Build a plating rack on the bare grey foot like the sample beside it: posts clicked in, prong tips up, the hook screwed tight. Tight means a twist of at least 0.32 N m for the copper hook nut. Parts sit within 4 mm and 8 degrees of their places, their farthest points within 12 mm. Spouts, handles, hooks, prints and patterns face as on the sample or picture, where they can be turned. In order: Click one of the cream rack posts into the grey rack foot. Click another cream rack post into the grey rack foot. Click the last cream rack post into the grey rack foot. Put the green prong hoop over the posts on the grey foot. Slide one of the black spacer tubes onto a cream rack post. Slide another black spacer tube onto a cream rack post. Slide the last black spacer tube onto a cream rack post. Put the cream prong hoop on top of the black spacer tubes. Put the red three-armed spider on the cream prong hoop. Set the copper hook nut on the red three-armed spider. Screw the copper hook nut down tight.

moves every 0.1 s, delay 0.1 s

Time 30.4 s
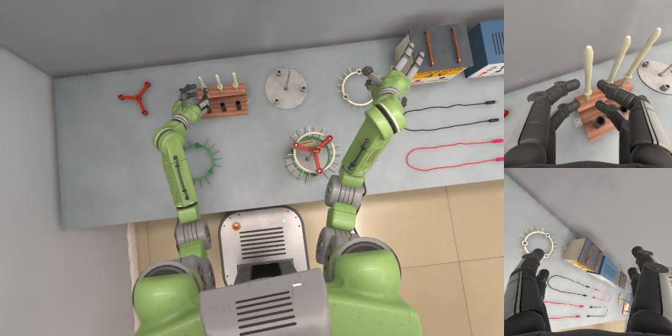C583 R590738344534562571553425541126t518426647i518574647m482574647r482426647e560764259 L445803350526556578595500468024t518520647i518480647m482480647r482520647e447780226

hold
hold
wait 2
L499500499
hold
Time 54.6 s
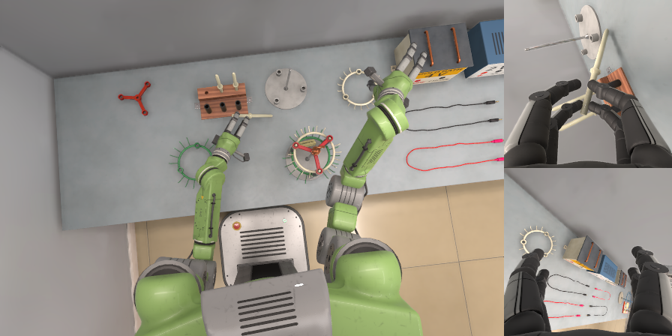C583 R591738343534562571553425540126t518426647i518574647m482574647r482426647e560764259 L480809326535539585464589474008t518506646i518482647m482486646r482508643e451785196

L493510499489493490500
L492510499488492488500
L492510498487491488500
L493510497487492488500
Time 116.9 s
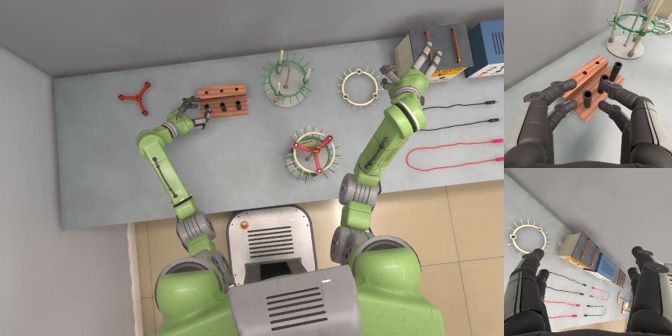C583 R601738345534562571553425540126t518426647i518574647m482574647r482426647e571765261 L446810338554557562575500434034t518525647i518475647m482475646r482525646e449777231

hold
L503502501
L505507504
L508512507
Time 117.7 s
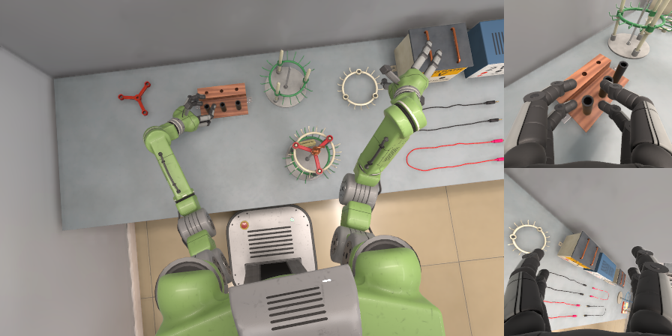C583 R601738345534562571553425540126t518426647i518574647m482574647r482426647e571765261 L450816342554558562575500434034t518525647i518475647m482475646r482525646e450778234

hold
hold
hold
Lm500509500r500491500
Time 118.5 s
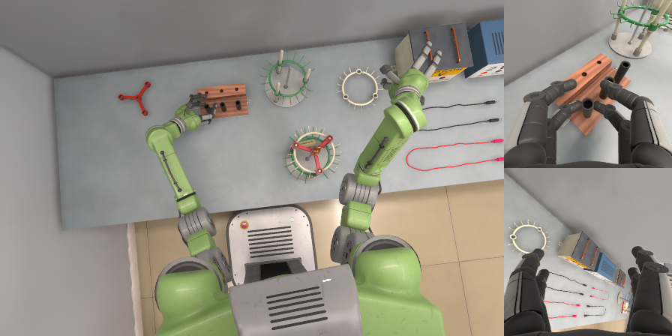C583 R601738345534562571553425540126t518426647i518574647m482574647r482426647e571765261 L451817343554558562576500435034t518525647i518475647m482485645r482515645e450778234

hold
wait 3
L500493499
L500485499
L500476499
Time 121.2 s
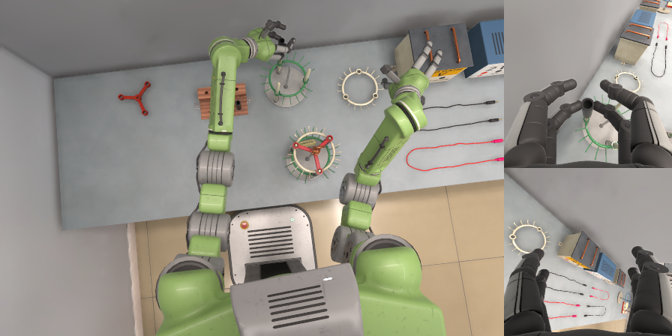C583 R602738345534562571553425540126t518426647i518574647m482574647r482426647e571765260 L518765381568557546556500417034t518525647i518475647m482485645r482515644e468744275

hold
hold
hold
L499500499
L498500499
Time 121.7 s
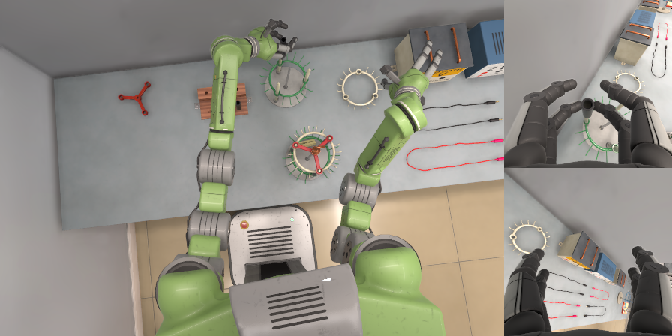C583 R601738345534562571553425540126t518426647i518574647m482574647r482426647e571765260 L519765381568557546556500417034t518525647i518475647m482485645r482515644e469743276

L497500499
hold
hold
hold
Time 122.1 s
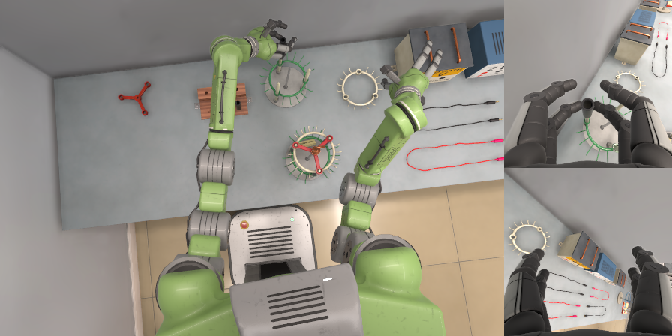C583 R602738345534562571553425540126t518426647i518574647m482574647r482426647e571765260 L518766381568557546556500417034t518525647i518475647m482485645r482515644e469743276

L500502499499500500500
L501507500498500501500
L501511500
L501513499
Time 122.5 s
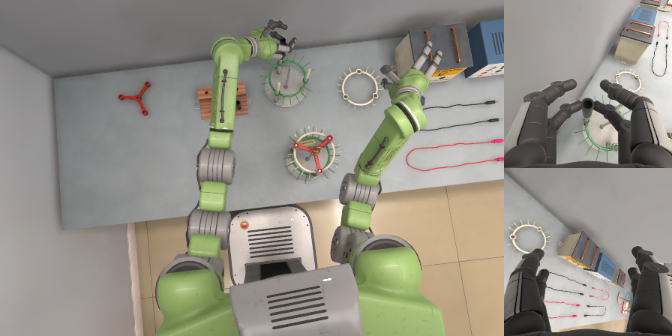C583 R601738345534562571553425540126t518426647i518574647m482574647r482426647e571765260 L518768382568558545556499417034t518525647i518475647m482485645r482515644e469743277

L500514498
L499513498
L499516498
L499520499
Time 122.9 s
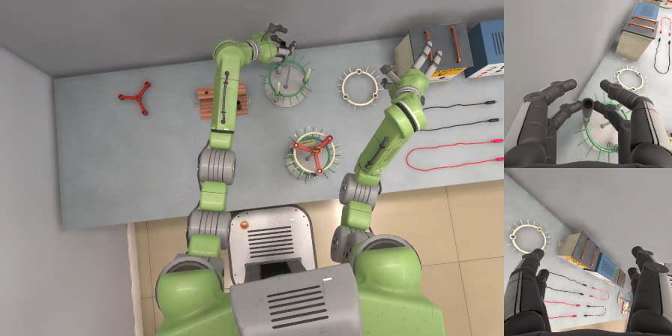C583 R601738345534562571553425540126t518426647i518574647m482574647r482426647e571765260 L519774382567559545556499417034t518525647i518475647m482485645r482515644e469745277

L499526499
L499529499
L499530498
L499526498
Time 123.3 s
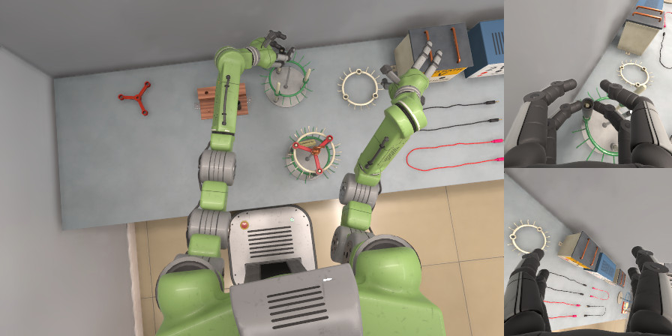C583 R601738345534562571553425540126t518426647i518574647m482574647r482426647e571765260 L519786382567559545556499417034t518525647i518475647m482485645r482515644e469747276

L499519498
L499512498
L500505498
hold
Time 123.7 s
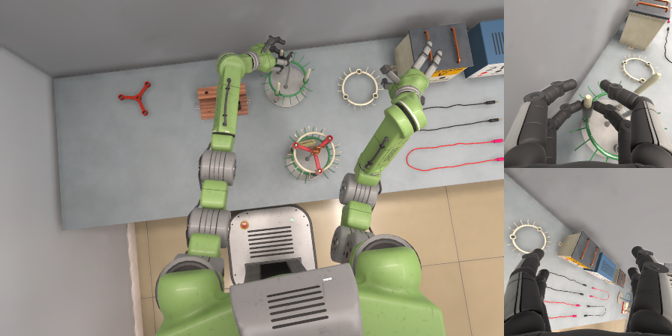C583 R601738345534562571553425540126t518426647i518574647m482574647r482426647e571765260 L519794382567559545556499417034t518525647i518475647m482485645r482515644e469749277

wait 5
L499498498
hold
hold
hold
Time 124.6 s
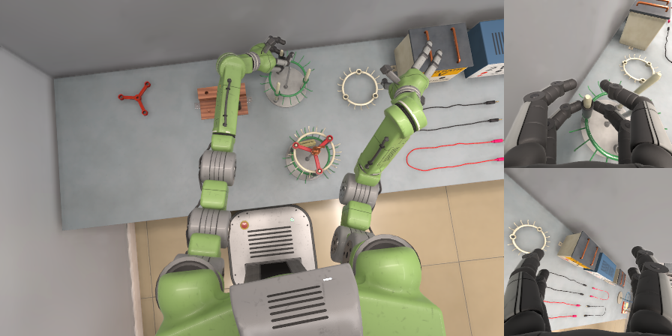C583 R601738345534562571553425540126t518426647i518574647m482574647r482426647e571765260 L519793382567559545556499417034t518525647i518475647m482485645r482515644e469750276

Lm500489499r500511499
Lm500491498r500509498
Lm500492498r500508498
Lm500490500r500510500
Lm500495503r500505503
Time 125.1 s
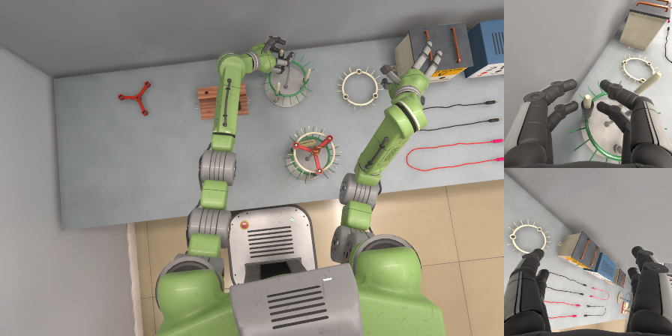C583 R601738345534562571553425540126t518426647i518574647m482574647r482426647e571765260 L519793382567559545556499417034t518525647i518475647m482477643r482523642e469750276

Lm500498503r500503503
Lm500501503r500500503
hold
Lr500499501
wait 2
L497493496m500501500r500498500
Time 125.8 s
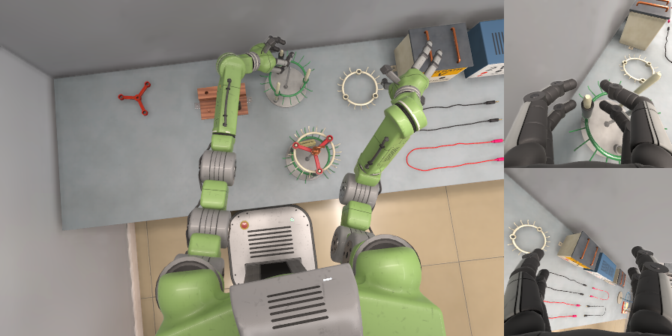C583 R601738345534562571553425540126t518426647i518574647m482574647r482426647e571765260 L519793382567559545556499417034t518525647i518475647m482474647r482527646e469750276

L494486494e498504495
L490477492m500501500e495505494
L486470490
L481469486500498500500
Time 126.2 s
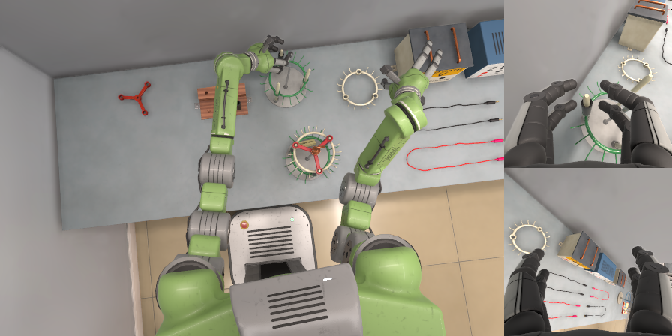C583 R602738345534562571553425540126t518426647i518574647m482574647r482426647e571765261 L517788380567559545556500417034t518525647i518475647m482474647r482525646e468752274

L475474481500497500500
L468485474500495500500
L460495468500493500500
L458506465500492500500
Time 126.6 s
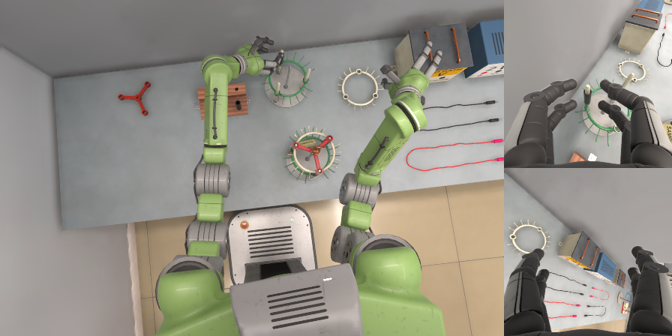C583 R602738345534562571553425540126t518426647i518574647m482574647r482426647e571765261 L506778373565559549560500420034t518525647i518475647m482475647r482525646e464756266

L458513465500492500500
L459520466499493500500
L460523467499493499500
L461526468500493500500
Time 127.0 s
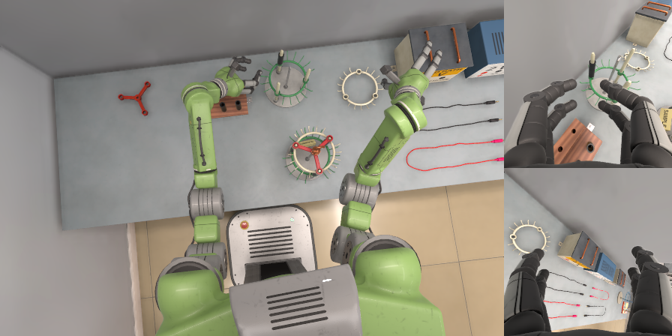C583 R601738344534562571553425540126t518426647i518574647m482574647r482426647e571765261 L489783359558559556569500428034t518525647i518475647m482475647r482525646e459767250

L462529469500493500500
L463531470500493500500
L464533472500492500500
L469534476500492500500
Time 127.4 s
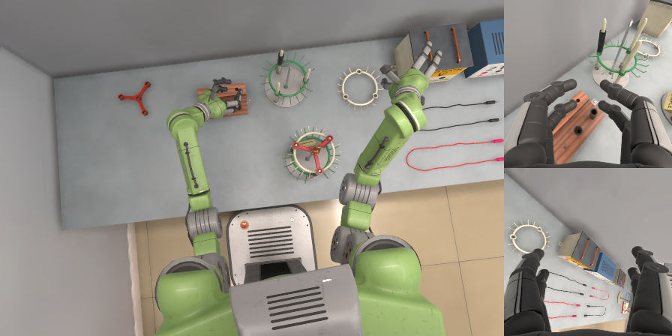C583 R601738345534562571553425540126t518426647i518574647m482574647r482426647e571765261 L472794346552559562576500435034t518525647i518475647m482475647r482525646e456774234

L475533482500493500500
L484526489500494500500
L491516495500496501500
L496508498
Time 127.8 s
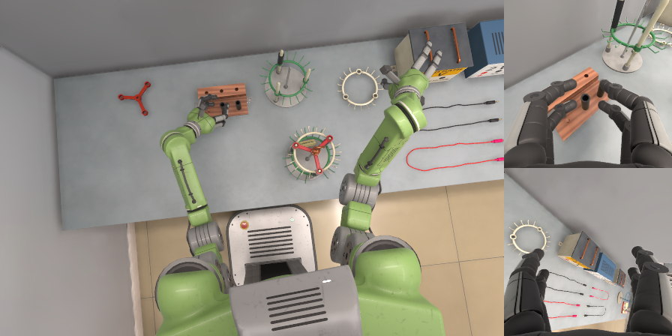C583 R601738345534562571553425540126t518426647i518574647m482574647r482426647e571765261 L462807339546558567582500443034t518525647i518475647m482475647r482525646e457779224

L499502499500499500500
hold
hold
hold
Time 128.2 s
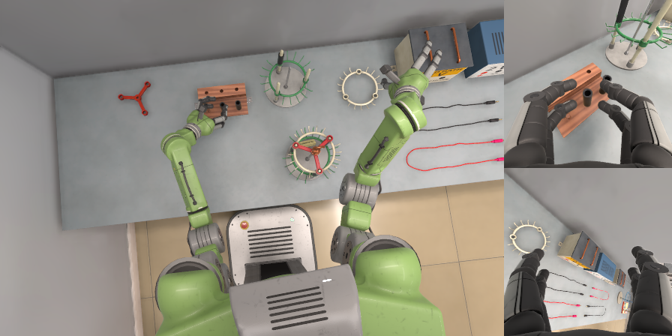C583 R601738345534562571553425540126t518426647i518574647m482574647r482426647e571765261 L461810338544559568584500445034t518525647i518475647m482475647r482525646e457779223

hold
hold
L500499500
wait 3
L502503502
L504508506
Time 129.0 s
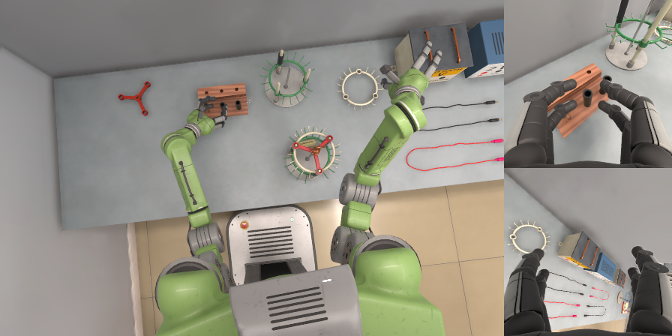C583 R601738345534562571553425540126t518426647i518574647m482574647r482426647e571765261 L461810339544559568584500445034t518525647i518475647m482475647r482525646e457779223

L507513510
L509516512
L508513511
L505509507
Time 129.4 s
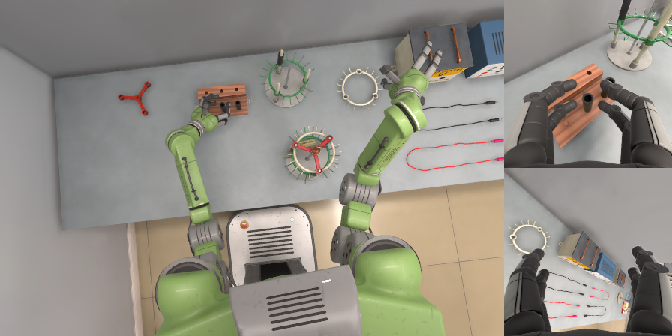C583 R601738345534562571553425540126t518426647i518574647m482574647r482426647e571765261 L463815343544559567584500445034t518525647i518475647m482475647r482525646e457780226

R500499498 L503504502
hold
hold
L499499499
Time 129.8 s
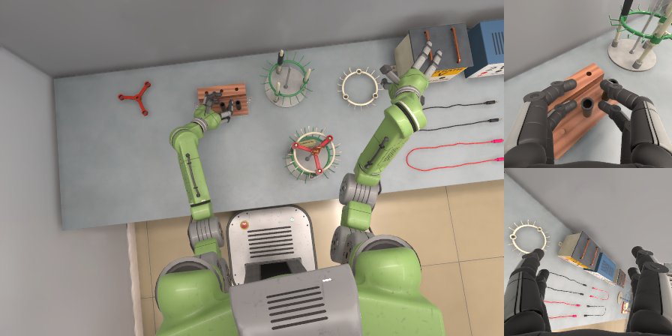C583 R601738345534562571553425540126t518426647i518574647m482574647r482426647e571765261 L465817345544559568584500445034t518525647i518475647m482475647r482525646e457780228

hold
hold
Lm500510501r500490501
Lm500519494r500482494
Lm500519494r500482494
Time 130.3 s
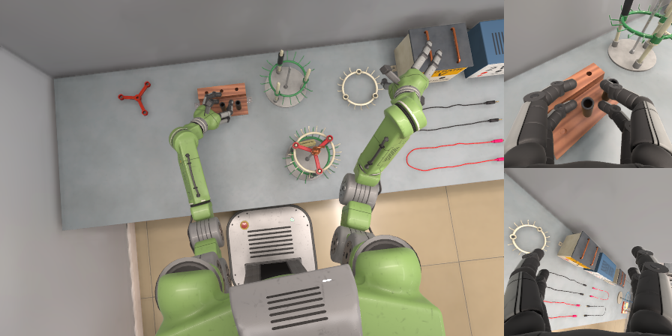C583 R601738345534562571553425540126t518426647i518574647m482574647r482426647e571765261 L465817345544559568584500445034t518525647i518475647m482476647r482524647e457780228

Lm500518493r500482493
Lm500518492r500482492
hold
hold
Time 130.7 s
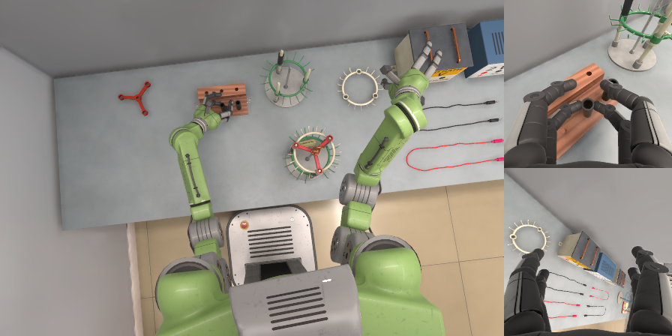C583 R601738345534562571553425540126t518426647i518574647m482574647r482426647e571765261 L465817345544559568584500445034t518525647i518475647m482485645r482515645e457780228

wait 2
L500493499
L500486499
L500476499
L502468500
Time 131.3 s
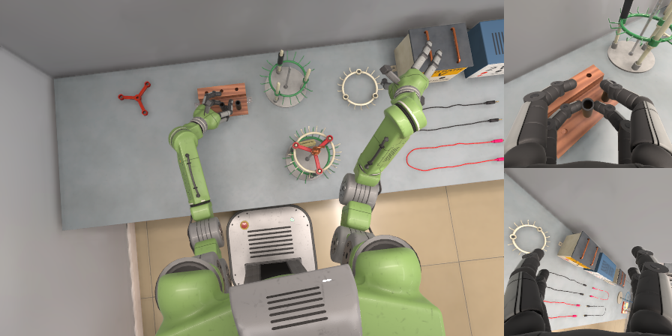C583 R601738345534562571553425540126t518426647i518574647m482574647r482426647e571765261 L465815345544559568584500445034t518525647i518475647m482485645r482515645e457779228

L508461501e501495504
L516456502500499500500e503495505
L525455503500498500500
L532457505500497500500
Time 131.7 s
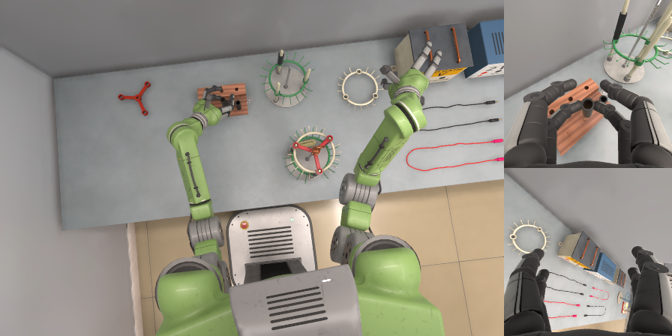C583 R601738345534562571553425540126t518426647i518574647m482574647r482426647e571765261 L468800345544559568584500446034t518525647i518475647m482485645r482515645e458777229

L536461505500497499500
L539462506500498499500
L540465506500498500500
L542467506500498500500
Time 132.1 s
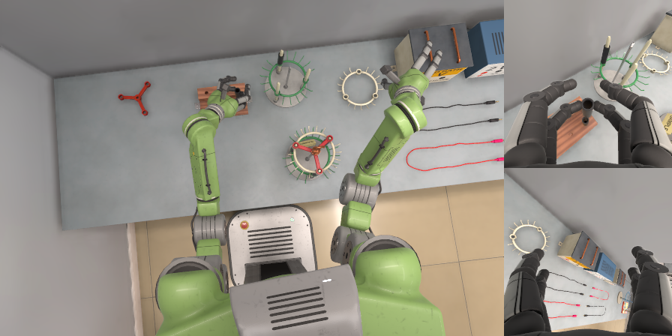C583 R601738345534562571553425540126t518426647i518574647m482574647r482426647e571765261 L483783348541559570586500449034t518525647i518475647m482485645r482515645e461773232

L543470506501498500500
L544473506501498500500
L543477506500497499500
L540483506500497499500
